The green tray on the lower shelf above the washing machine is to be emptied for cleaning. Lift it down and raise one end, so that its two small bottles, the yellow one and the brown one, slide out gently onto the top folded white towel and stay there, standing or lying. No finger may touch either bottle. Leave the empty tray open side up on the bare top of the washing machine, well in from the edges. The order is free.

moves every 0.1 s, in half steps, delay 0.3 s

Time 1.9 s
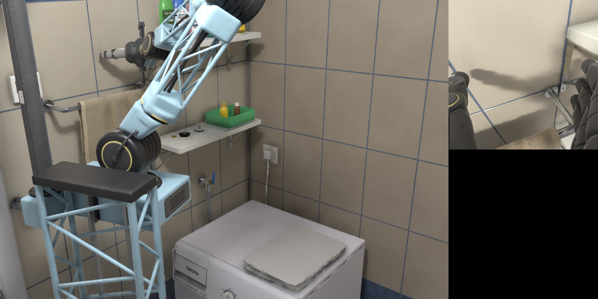C520 R412556670447523582585517550152t500408676i530590678m500590678r470590678e508498523

hold
R504500496498500500500t500503500i500497500m500497500r500497500
R507502487492502501500t500507500i500493500m500493500r500493500
R513504476488502501500t500510500i500490500m500490500r500490500
R519508468484504502500t500511499i500489499m500489499r500489499
R528512459476504503500t500509499i500490499m500490499r500490499
R537514450468506504500t500508500i500490500m500490500r500490500
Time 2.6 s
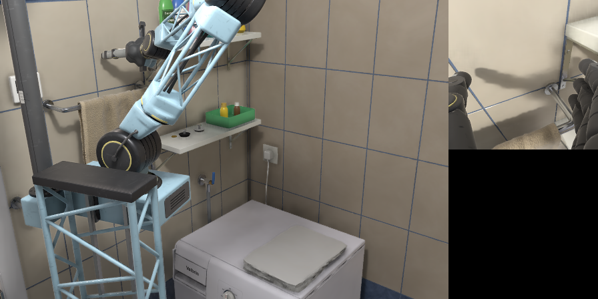C520 R413556668448526581585519548149t500412677i530585679m500585679r470585679e508499521

R546516443464508506500t500507500i500490500m500490500r500490500
R550520442462508506500t500506500i500489500m500489500r500489500
R555524450462510504500t500507500i500488500m500488500r500488500
R562528457462510504500t500507499i500488500m500488500r500488500
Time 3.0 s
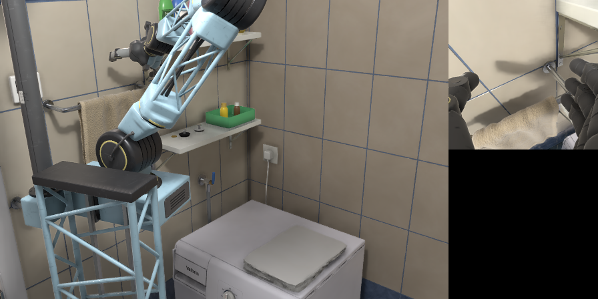C520 R419559659450539578587530541125t500423676i530572678m500572678r470572678e506500509

R566532464460512504500t500508499i500488500m500488500r500488500e494510468
R575534471460512504500t500509499i500488500m500488500r500488500e519520488
R587538486462514502500t500509500i500488500m500488500r500488500e535522506
R595544499464516502500t500510500i500488500m500488500r500488500e529512521
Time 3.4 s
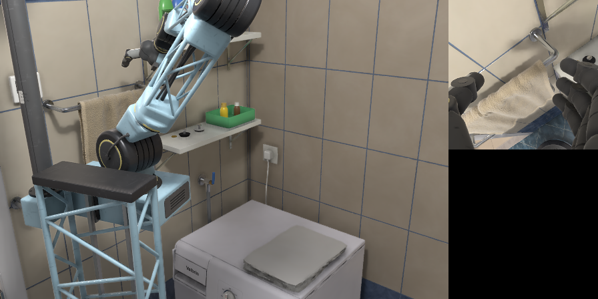C520 R430565648454556569587542525104t500431676i530558678m500558678r470558678e502503495

R596548513468518502500t500511500i500488500m500488500r500488500e508490531
R598548527472518499500t500511500i500488500m500488500r500488500e491472543
R595546542478518498500t500510500i500488500m500488500r500488500
R594546552481516496500t500511500i500488500m500488500r500488500
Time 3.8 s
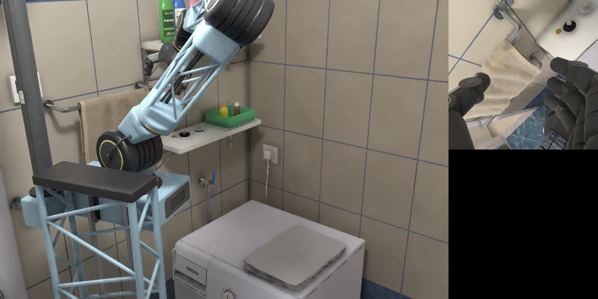C520 R449573645458571557587549504080t500441676i530544678m500544678r470544678e508507495

R591544560485516496500t500512500i500488500m500488500r500488500
R586542567489516495500t500512500i500490500m500490500r500490500
R582540571493516495500t500512500i500495500m500495500r500495500
R581538575497516492500t500512500i500496500m500496500r500496500
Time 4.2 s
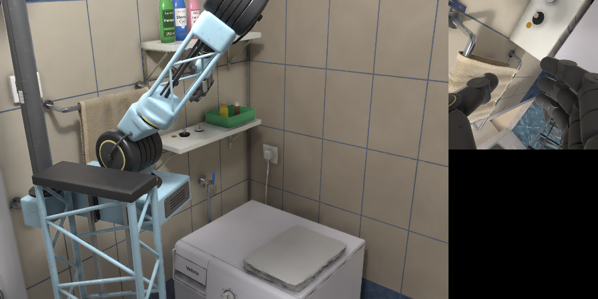C520 R468583653464579550587548487054t500453676i530530678m500530678r470530678e508503505

R579536578499516492500t500512500
R575536580499514492500t500512500
R574538582497514494500t500503499i500497499m500497499r500497499
R572538585497514494500t500511496i500493498m500493498r500493498e510506589
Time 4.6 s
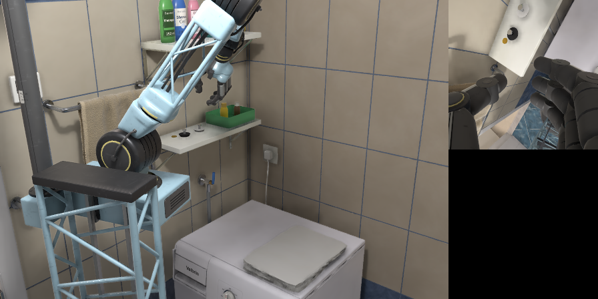C520 R485591668470582550586546476034t500466676i530523678m500523678r470523678e508499522

R570538587499516492500t500502500i500501500m500501500r500501500e512512589
R566538587499516492500t500502500i500500501m500500501r500500501
R560538590499514494500t500507498i500498499m500498499r500498499
R557538592497514494500t500499501i500502500m500502500r500502500
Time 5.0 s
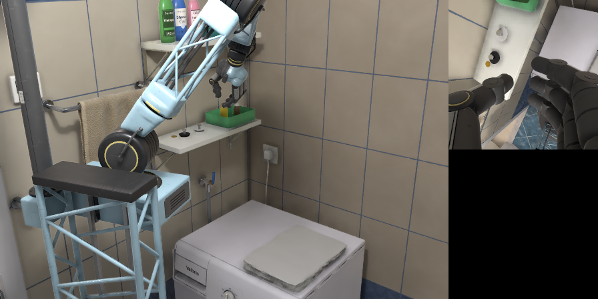C520 R500599684477584550584543467019t500476674i530518677m500518677r470518677e511499539

R551538593497514494500t500500501i500502500m500502500r500502500e503524598
R543536594497514494500e501528599
R533538597495514494500e495532603
R524538602495514494500e488534608
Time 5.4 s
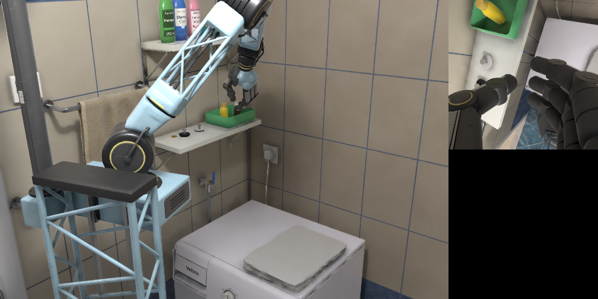C520 R512607702484585550582540458017t500478674i530519677m500519677r470519677e514504558

R509534600495512494500e483532602
R493526585496510496500
R485518562
R487512542500504496500
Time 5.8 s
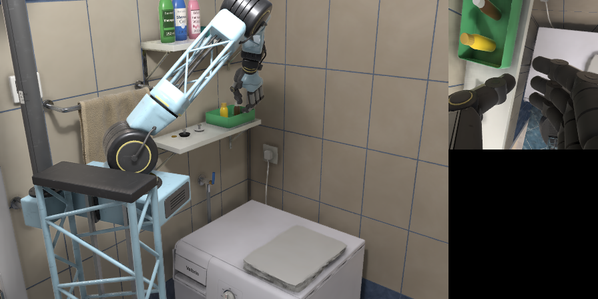C520 R519615722490587547578537450021t500477675i530521678m500521678r470521678e515512579

R491506523
R495502511500502498500
hold
hold
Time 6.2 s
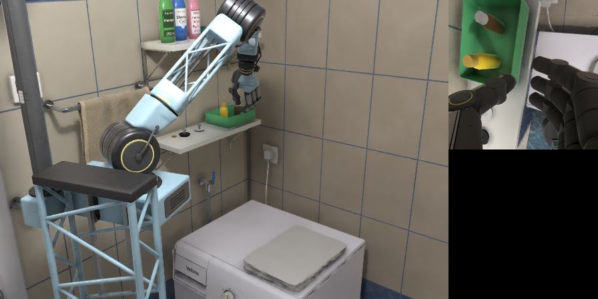C520 R517618734492589545577534446021t500477675i530521678m500521678r470521678e513517593

hold
R491506509
R480512518
R467522530
R462532536500498500500
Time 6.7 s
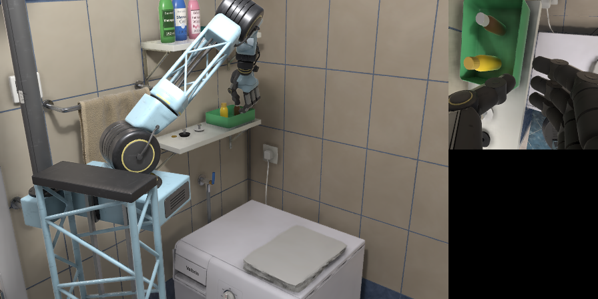C520 R516618734493589545577534445021t500477675i530521678m500521678r470521678e511517595

R469544530e498526534
R484552516e505526526
R494552505e506520517
R498544500e503516512
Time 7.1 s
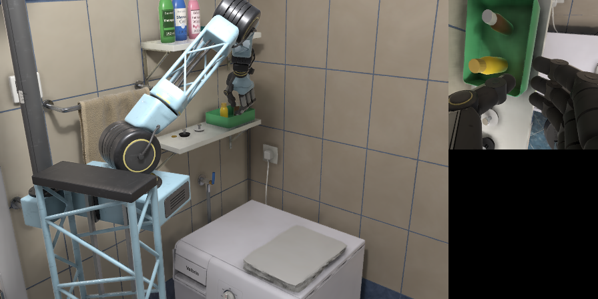C520 R511623740493589545577534446021t500477675i530521678m500521678r470521678e509519601

R498538498e505514509
R500528500
R502514500
hold
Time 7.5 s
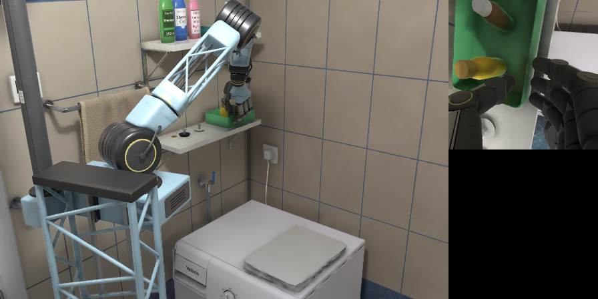C520 R509633742492589545577534446021t500477675i530521678m500521678r470521678e510524605

hold
hold
hold
R500504500t500503500i500497500m500497500r500497500
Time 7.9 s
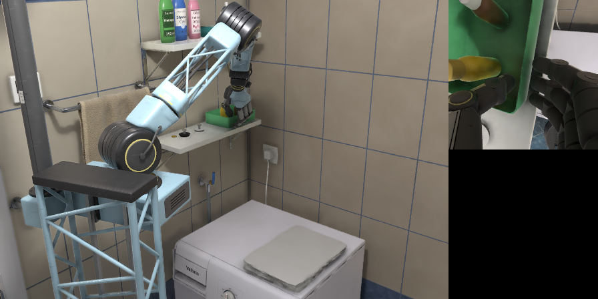C520 R509637742493589545577534446021t500477675i530521678m500521678r470521678e511525606

R500508500t500504500i500496500m500496500r500496500
hold
Rt500504500i500496500m500496500r500496500
Rt500504500i500496500m500496500r500496500
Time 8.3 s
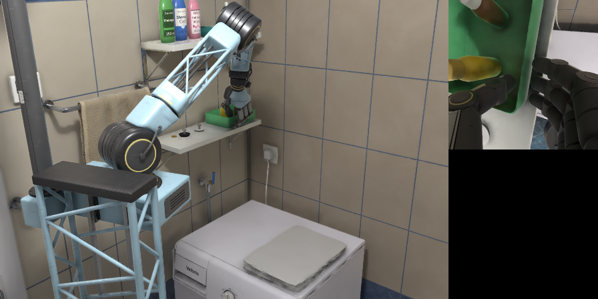C520 R509637742493589545577534446019t500478675i530520678m500520678r470520678e511525606

Rt500504500i500496500m500496500r500496500
Rt500504500i500496500m500496500r500496500
Rt500504500i500496500m500496500r500496500
Rt500504500i500496500m500496500r500496500
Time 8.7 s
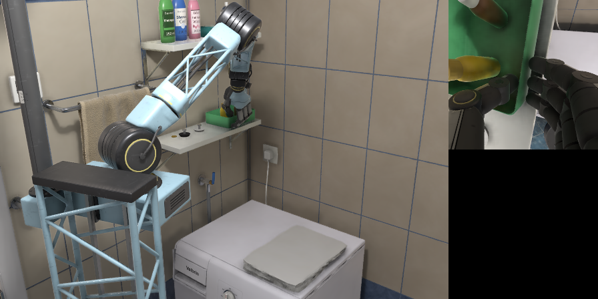C520 R509638742493589545577534446010t500482675i530515678m500515678r470515678e511525606

Rt500499500i500496500m500496500r500495500
R502492498t500503499i500499499m500499499r500499499
R505484493500500498500t500511496i500495498m500495498r500495498
R513474487500500496500t500519491i500493496m500492496r500493496
R522468479500500496500t500520490i500491496m500491496r500490496
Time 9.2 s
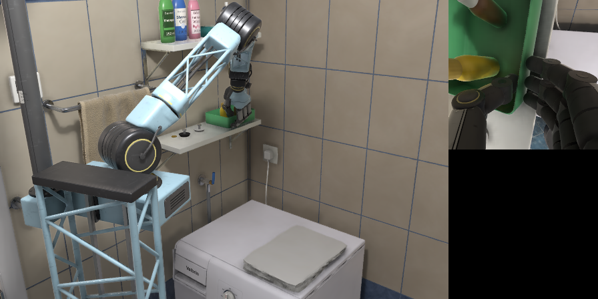C520 R509638742493589545577534446004t500485676i530512678m500512678r470512678e511525606

R533468470500500496500t500520491i500489496m500489496r500490496
R542474461498500496500t500517492r500490496
R549482454i500489496m500489496r500489496e519488458
R557488449500498498500i500489495e531494452
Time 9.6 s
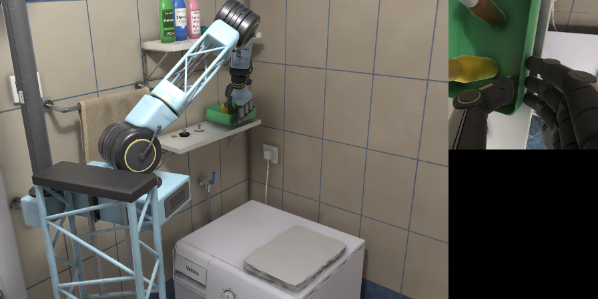C520 R511633740495589545578532446000t500488674i530511677m500511677r470511677e510522604

R568494442500496498500e536500448
R573496437498494498500e540502443
R577502433498490500500
R581506431498486500500
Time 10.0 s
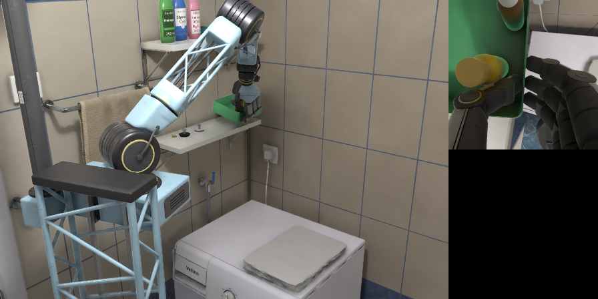C520 R521629731496590544579530446000t500489674i530511678m500510678r470510677e513519595

R586512426498482500500e559530431
R586516424498480500500e562540429
R582526424498478502500e565550432
R578538425498476502500e561556437
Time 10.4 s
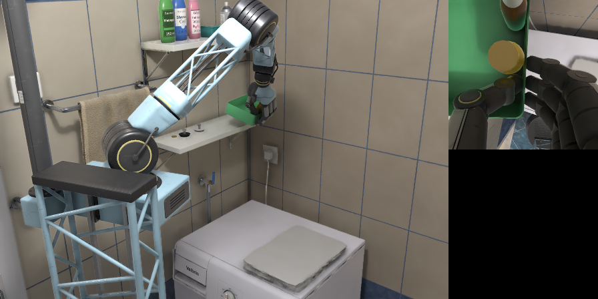C520 R536629717494590543582528451000t500489674i530511678m500510678r470510678e522520583

R572552425500474502500e558562443
R566562428500474500500e554566448
R562566429498474500500e551568452
R558570429498474500500e546570459
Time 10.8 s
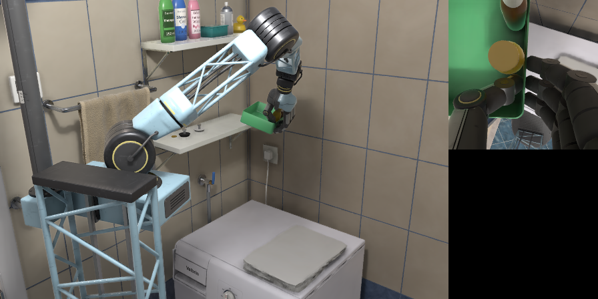C520 R553634701487591540589528464000t500489674i530511678m500510678r470510678e535530569

R557574431498474500500e540570461
R555576431498476500500e536570464
R553576434498476500500
R551578434498476500500
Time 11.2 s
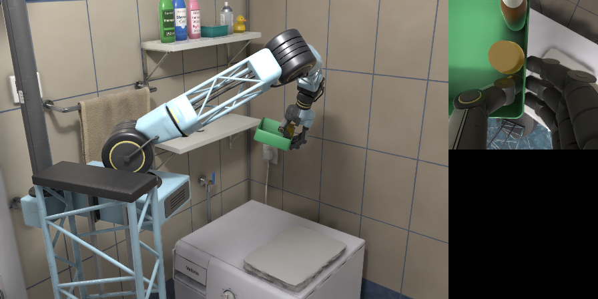C520 R566648686480591536594528481000t500489674i530511678m500510678r470510678e545544559

R549580434498474500500
R549580434498474500500e524574477
R549580434498476500500t500515493i500488495m500489495e522574481
R547580436496478500500e517568488
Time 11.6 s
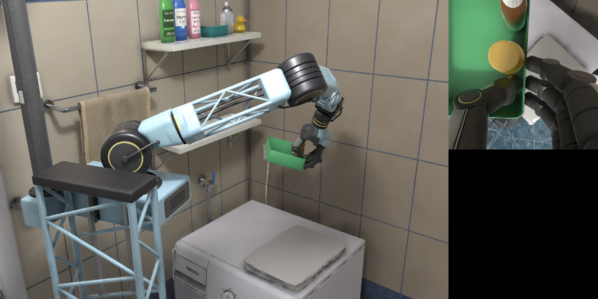C520 R577664672473591531596529498000t500489674i530511678m500510678r470510678e552558552

R545580439496478498500e514562496
R544580441494478499500e510562503
R544578441492478499500e507560507
R542576443492480497500
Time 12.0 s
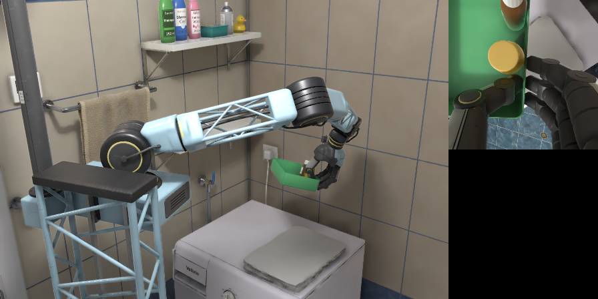C520 R587680658468591525594529515000t500489674i530510678m500510678r470510678e556573548

R540574447492482497500
R539570449490484497500
R535570454487486495500
R533568456487486495500
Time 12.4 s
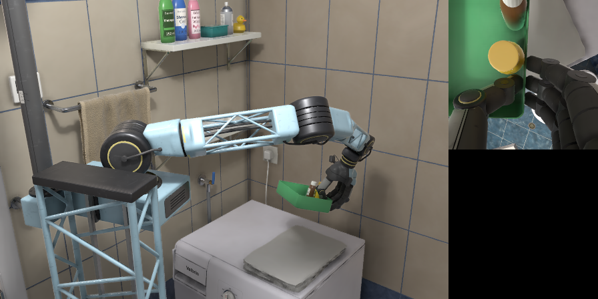C520 R596697646465593515591530528000t500489674i530510678m500510678r470510678e558586550

R530562458487488493500
R528558463487490493500
R524552467487492493500e496540523
R521546473489494495500e496540519
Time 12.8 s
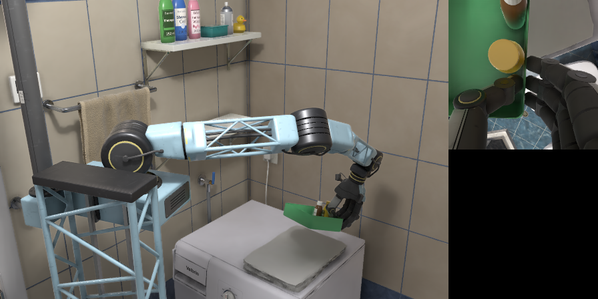C520 R604712636466594504588530535000t500489674i530510678m500510678r470510678e558595555

R514532482491496495500e498526516
R509520489494498497500
R504506496
hold
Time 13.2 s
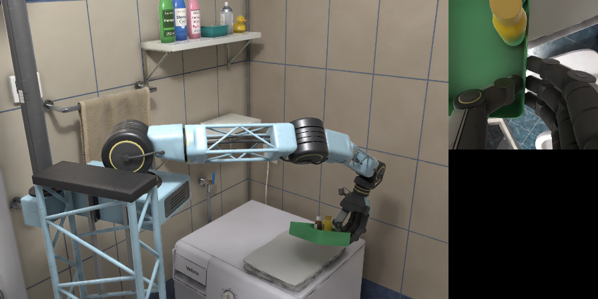C520 R609723628469595495587530538000t500489674i530511678m500510678r470510678e557604560

Rt500514494i500487494
hold
R500498502500498500500t500516492i500486493m500487494r500489495
R501496506500496496500t500518492i500485493r500488495
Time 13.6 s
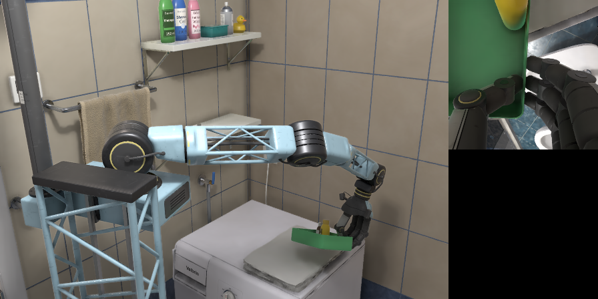C520 R610726627471595491587530538000t500489674i530511678m500510678r470510678e557606562

R503494512497492492500t500519491m500486494
R504490516497490490500i500485493
R504490518495488489500
R505486524492486483500r500487494
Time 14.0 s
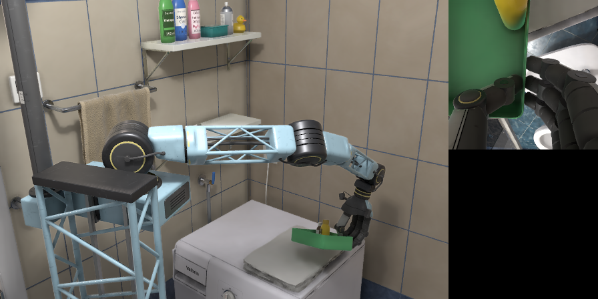C520 R610726627472596491587529539000t500489674i530510678m500510678r470510677e557605562

R502482534491482477500
R498480540489478473500
R497480541489476473500
R493482541489478473500e485456546
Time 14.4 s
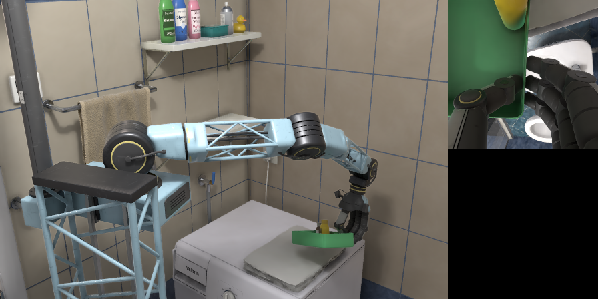C520 R612724631482597485586523545000t500489674i530510678m500510678r470510677e556600567

R488484540489478471500e481454550
R482484540488478469500e478454557
R478484541487478471500
R474482541487480471500
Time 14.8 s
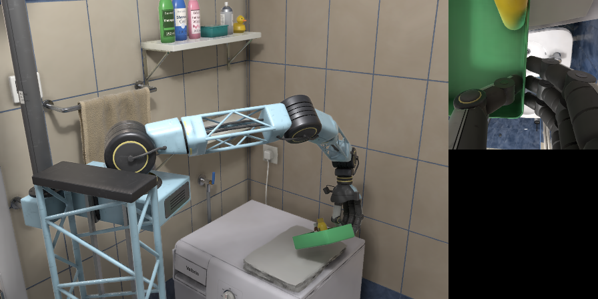C520 R612720639504597476581511557000t500489674i530510678m500510678r470510677e553590576

R472482539487480471500
R466484538485482472500
R462484538483484470500e458484575
R460488539481484470500e453494580
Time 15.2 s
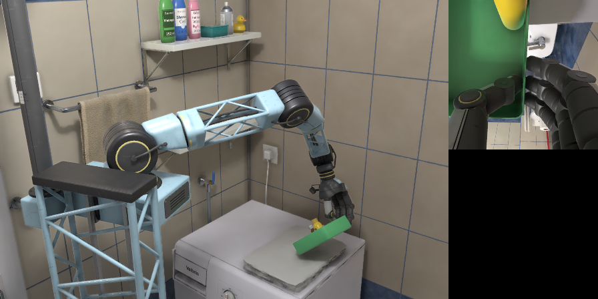C520 R608717647528591470573500569000t500489674i530510678m500510678r470509677e548580588

R460490539481486470500e447502584
R458494537481488472500e445510583
R456496535479490472500e445524581
R455500533479492470500e442536579
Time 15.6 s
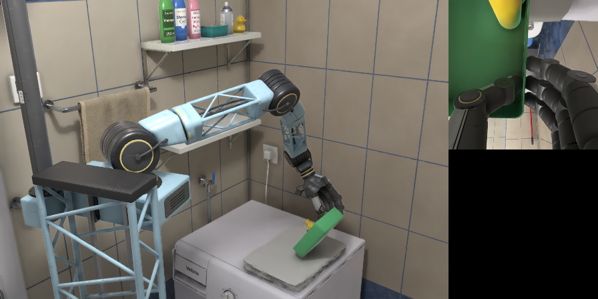C520 R602714654551579464563495578000t500489674i530510678m500510678r470510677e539576604

R455504533479494470500e440548577
R455506531479496470500e438558575
R457508529481498470500t500518492i500484492m500486493r500488495e436564572
R459508525483500472500e442568561
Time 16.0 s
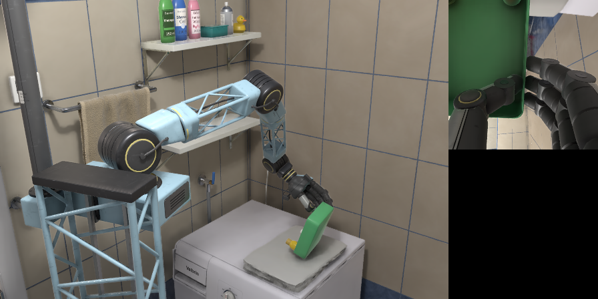C520 R594713661568561459555494583000t500489674i530510678m500510678r470509677e528580620

R462506522483502474500
R466502520483502476500
R468502518485502477500
R472502517486502479500
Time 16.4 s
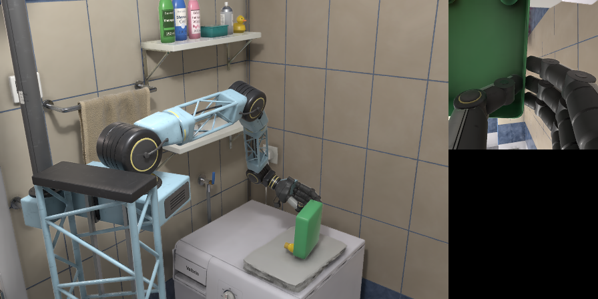C520 R585714667579540454553494585000t500489675i530510678m500510678r470509677e516592634

R475502515488502481500
R477506515488502481500
R479504514490502483500
R479506512490502485500
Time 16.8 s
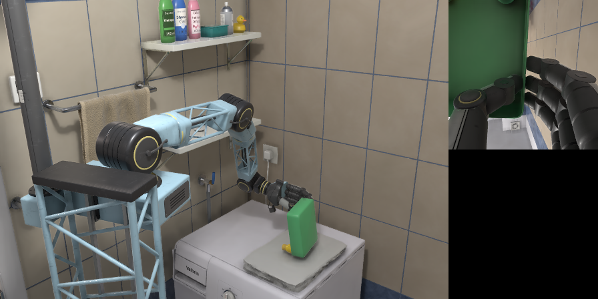C520 R579714671583521449553495585000t500489675i530510678m500510678r470509678e505604642

R483504510490502485500
R485508508490502485500
R487508510490502485500
R492508505490502485500
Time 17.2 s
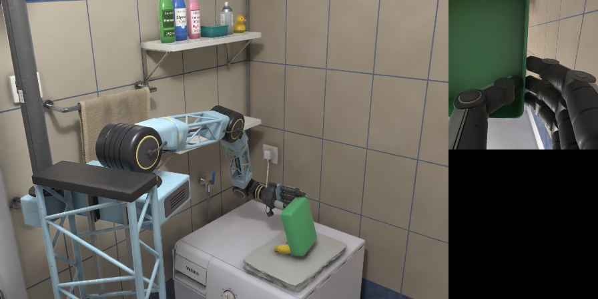C520 R575714674584507447554494584000t500489675i530510677m500510678r470509678e498615646

R502508498490500487500
R517508490493500489500e500544486
R530506483495500492500
R536504478497500494500
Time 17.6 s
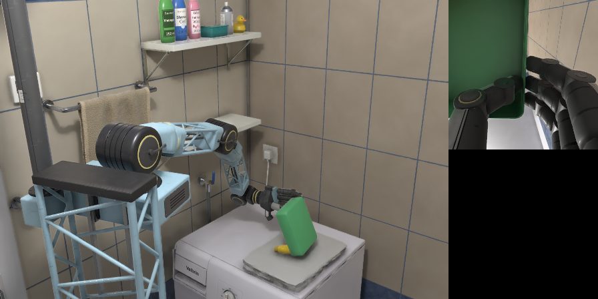C520 R572716675583495445555494583000t500489675i530510677m500510678r470510678e492627646

R536500480
R528502483498500498500
R523500487
R511500493
